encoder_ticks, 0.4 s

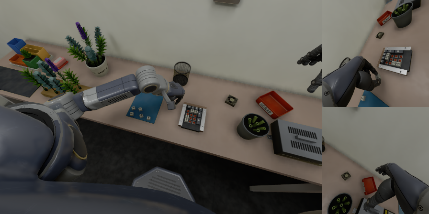R joints 59 81 -52 98 65 -96 25, 517 -313 1164, 0 0 -100, 100 0 0, 96, tips 15 -12 123, 21 106 124, 4 106 125, -13 107 122, -28 104 102. L joints 48 54 -89 110 45 -67 17, 444 62 933, 0 0 -100, -74 67 0, 3, tips 15 -34 125, 16 -60 127, 6 -44 70, -10 -41 62, -21 -40 56. Torso joints 622. Base. Head 17 59. Camera 98 20 1467, 49 15 -86, 30 -95 0
2723,2967,1462,3158,2788,952,2335,96,15,-12,123,21,106,124,4,106,125,-13,107,122,-28,104,102,2595,2661,1037,3302,2565,1283,2237,3,15,-34,125,16,-60,127,6,-44,70,-10,-41,62,-21,-40,56,622,0,0,2048,2245,2717

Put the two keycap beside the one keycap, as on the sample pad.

2724,2966,1461,3158,2787,953,2335,96,15,-12,123,21,106,124,4,106,125,-13,107,122,-28,104,102,2365,2572,1077,3306,2248,1064,2672,0,16,-39,123,16,-55,125,6,-44,71,-10,-41,62,-21,-40,56,623,0,0,2048,2245,2716
